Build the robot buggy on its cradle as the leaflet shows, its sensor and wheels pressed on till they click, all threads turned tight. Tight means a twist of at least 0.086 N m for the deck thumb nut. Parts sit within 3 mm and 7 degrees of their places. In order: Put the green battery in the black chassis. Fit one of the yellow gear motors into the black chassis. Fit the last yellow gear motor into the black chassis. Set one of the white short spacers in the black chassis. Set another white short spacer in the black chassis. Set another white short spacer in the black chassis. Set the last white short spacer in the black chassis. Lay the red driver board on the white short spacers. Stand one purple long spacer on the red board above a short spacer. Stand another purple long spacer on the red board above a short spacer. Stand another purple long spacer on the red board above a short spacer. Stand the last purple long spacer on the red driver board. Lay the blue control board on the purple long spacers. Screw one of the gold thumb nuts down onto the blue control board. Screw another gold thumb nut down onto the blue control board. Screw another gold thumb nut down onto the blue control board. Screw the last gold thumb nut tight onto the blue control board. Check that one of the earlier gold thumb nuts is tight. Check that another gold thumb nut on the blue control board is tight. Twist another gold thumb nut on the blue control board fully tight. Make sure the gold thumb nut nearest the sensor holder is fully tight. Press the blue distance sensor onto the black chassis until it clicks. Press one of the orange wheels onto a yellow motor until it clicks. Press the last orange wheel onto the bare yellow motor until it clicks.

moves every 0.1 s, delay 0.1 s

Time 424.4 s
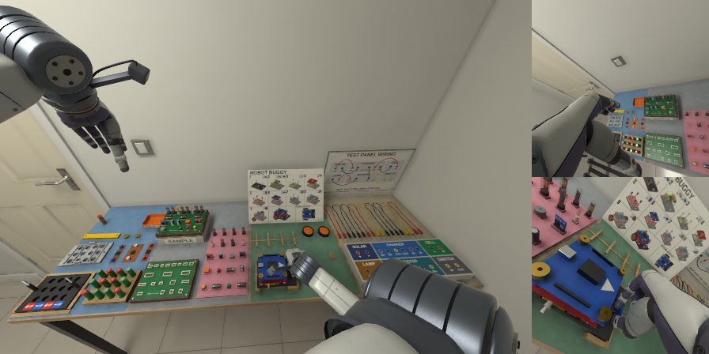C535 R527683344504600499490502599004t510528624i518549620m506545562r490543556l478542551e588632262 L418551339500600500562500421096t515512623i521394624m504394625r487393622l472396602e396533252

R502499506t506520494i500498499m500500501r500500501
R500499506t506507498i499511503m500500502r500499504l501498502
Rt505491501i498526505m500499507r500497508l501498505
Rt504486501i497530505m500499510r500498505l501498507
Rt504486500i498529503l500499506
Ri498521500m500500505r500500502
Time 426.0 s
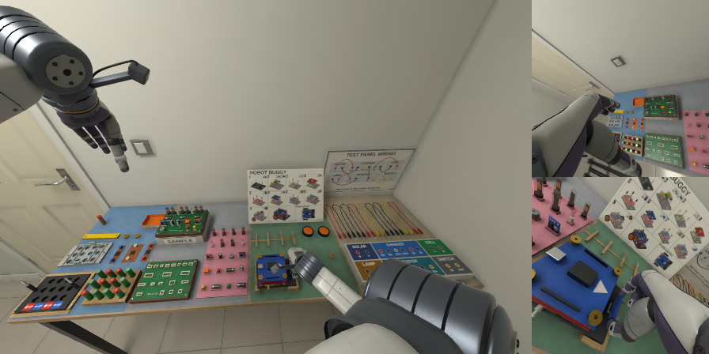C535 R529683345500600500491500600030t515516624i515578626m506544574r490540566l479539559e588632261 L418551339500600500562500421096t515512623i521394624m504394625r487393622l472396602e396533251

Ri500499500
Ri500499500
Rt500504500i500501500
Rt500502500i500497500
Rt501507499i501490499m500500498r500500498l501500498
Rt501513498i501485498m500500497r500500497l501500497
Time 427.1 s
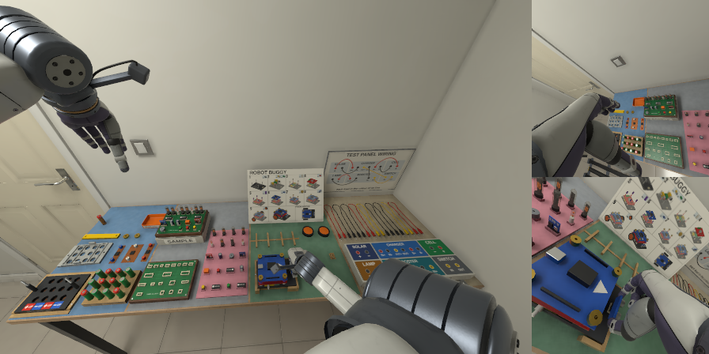C535 R529683345501600500491500600023t515521624i516575625m506544569r490540561l479539555e589632261 L418551339500600500562500421096t515512623i521394624m504394625r487393622l472396602e396533251

hold
R499498500m500500497r500501497l500500498
hold
R500498500m500500497l500501498
hold
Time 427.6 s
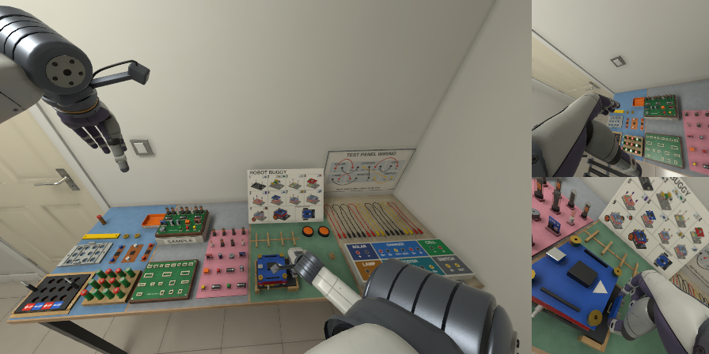C535 R529683345501600499491501600023t515521624i516575625m506544565r490541557l479540552e589632261 L418551339500600500562500421096t515512623i521394624m504394625r487393622l472396602e396533251

Rm500501498r499501499l500501499
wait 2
R500500500r500502499l500501500
R500502500t501512498i501488498r500501499
Rt500504499i500496499r500499500
Rt500499500i500501500l500499500
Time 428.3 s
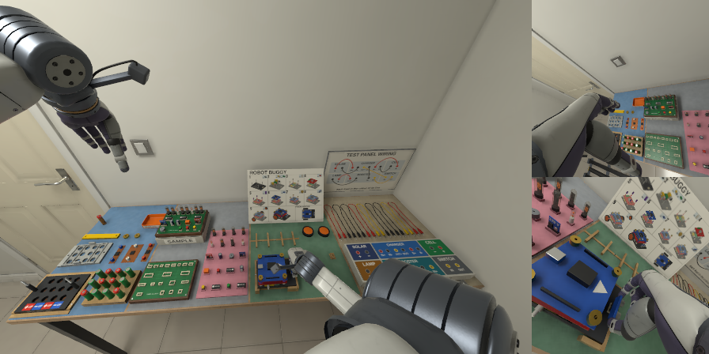C535 R529683345500600500491500600024t515521624i515575625m506545563r490542556l478541551e589632261 L418551339500600500562500421096t515512623i521394624m504394625r487393622l472396602e396533251

Rt500497500i500503500
Rt500495500i500505500
Rt500493500i500505500m500499505r500499502l501499504
Rt500496500i500502500m500498507r500499506l501499503
Rm500499508l501499506
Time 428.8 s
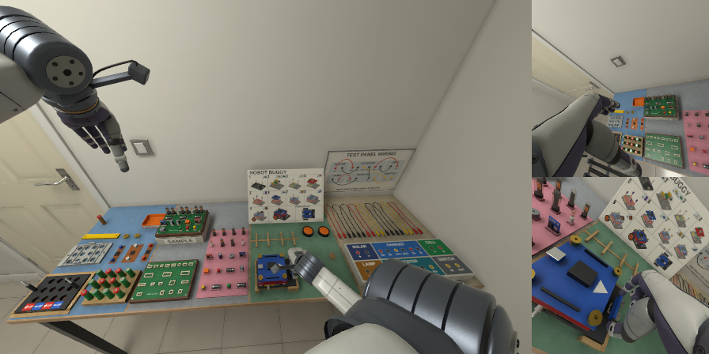C535 R529683345500600500491500600033t515514624i515581625m506543567r490540559l478539554e589632261 L418551339500600500562500421096t515512623i521394624m504394625r487393622l472396602e396533251

R500499500m500500506
R500492500500500501500m500501504r500500502
R501485503t500494500i500505500r500500502l500500502
R507485513500500504500t500490500i500510500r500500502
R514491526499500507500m500500501r500500502
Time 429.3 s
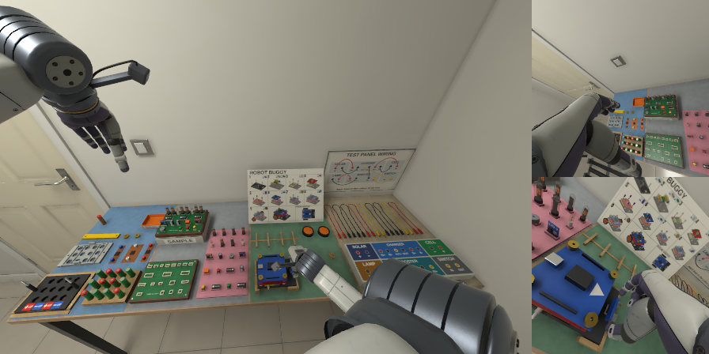C535 R530679348498600500491500600041t515509625i515585625m506544574r490540564l478539559e590631263 L418551339500600500562500421096t515512623i521394624m504394625r487393622l472396602e396533251

R521498537499500510500r500500502
R525501545499500512500l501500501
R528502548499500513500t500499500
R527502548500500513500e519481534
R527502548500500513500e517479536
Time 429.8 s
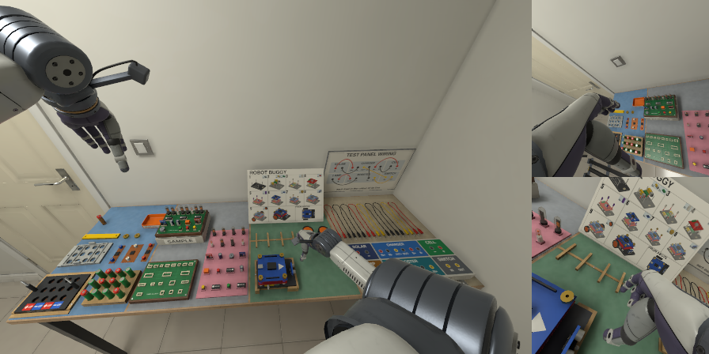C535 R541679369478597497491501600049t515503624i515590625m506544574r490540566l479539560e599623277 L418551339500600500562500421096t515512623i521394624m504394625r487393622l472396602e396533251

R526502547499500513500e512480537
R526503548499500513500
R526504548499500513500
R525508545500501513500
R523512540500501512500
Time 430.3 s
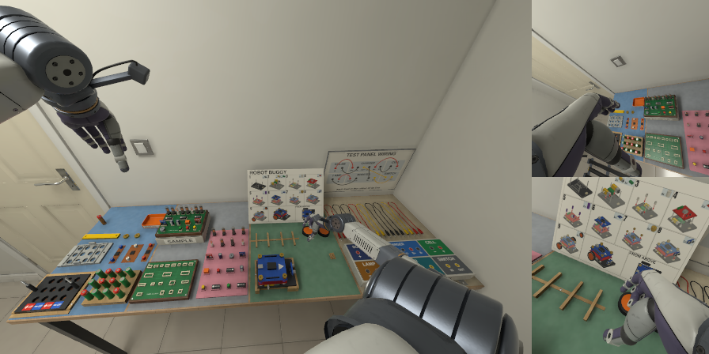C535 R553681394456590495490500600049t515503624i515590625m506544574r490540566l479539560e600615297 L418551339500600500562500421096t515512623i521394624m504394625r487393622l472396602e396533251

R516516527500501510500
R507517513500500507500
R502513503
hold
hold
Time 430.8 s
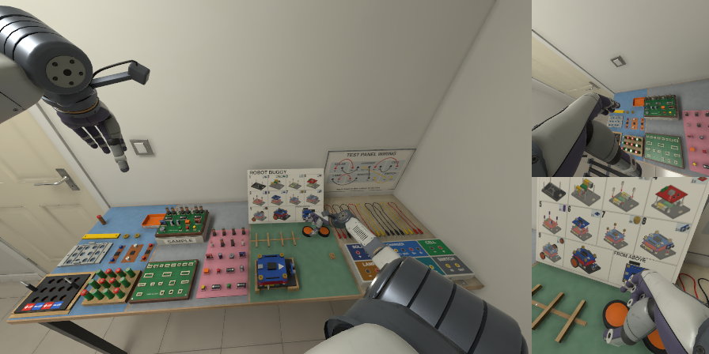C535 R557687402447585495491500600049t515503624i515590625m506544574r490540566l479539560e591619303 L418551339500600500562500421096t515512623i521394624m504394625r487393622l472396602e396533251

R501506499
R501513500
R500517500
R500516500t500505500i500494500
R500511499
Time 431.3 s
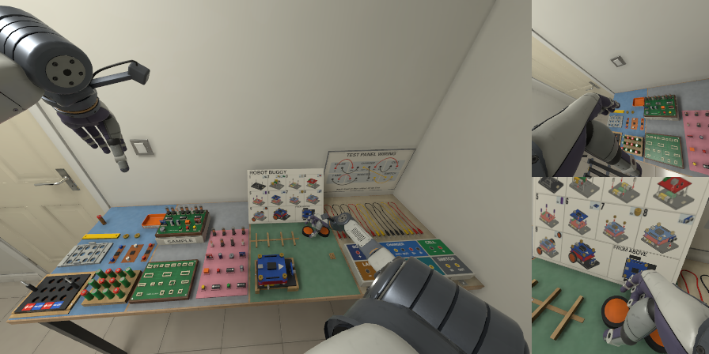C535 R557693401447585495491500600047t515504624i515589625m506544574r490540566l479539560e587622304 L418551339500600500562500421096t515512623i521394624m504394625r487393622l472396602e396533251

R501506500i500494500
R500502500t500504500i500494500
Rt500504500
Rt500504500i500495500
hold
Rt501511499i501488499m500500497r500501498l500500498
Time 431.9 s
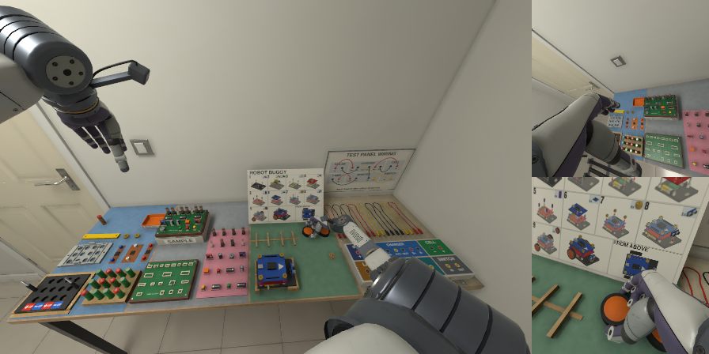C535 R557694402447585495491500600038t515509624i515581625m506544574r490540566l479539560e586622305 L418551339500600500562500421096t515512623i521394624m504394625r487393622l472396602e396533251

Rt501519498i501481497r500500497
Rt501520498i501480497m500500497r500500497l501500497
Rt501522497i502478496m500500497r500500497
Rm500500497r500500497l501501497
R500492500501499499500m500500497r500500497
R500477500504498497500m500500497r500500497l500500498
